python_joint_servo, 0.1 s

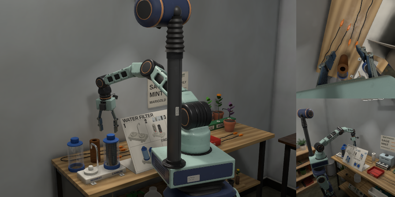R joints -9 62 31 54 -35 69 -104, 661 234 170, 7 -7 -99, -63 -78 1, 80. Torso joints 441. Base. Camera -1157 584 777, 93 -30 -23, -31 -95 -1
arm.servo_j([-0.159, 1.080, 0.541, 0.947, -0.610, 1.208, -1.808])
arm.gripper.move(0.080)
torso.move(0.441)
base.move(0.000, 0.000, 0.000)

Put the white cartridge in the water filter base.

arm.servo_j([-0.098, 1.068, 0.513, 0.975, -0.650, 1.157, -1.885])
